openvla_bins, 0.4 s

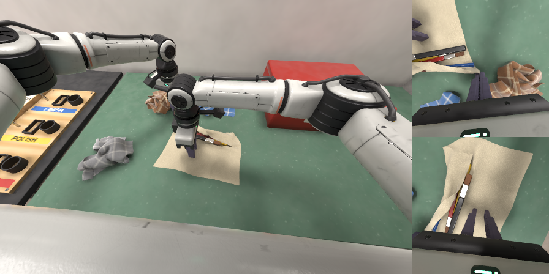R -49 51 533, 0 58 81, -11 81 -58, 23. L -126 -109 632, 0 59 81, -93 -30 22, 2. Base. Head 6 54. Camera 1275, 0 -58 -81

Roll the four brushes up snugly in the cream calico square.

128 128 128 128 128 128 46 128 127 129 128 128 128 6 128 128 128 128 128
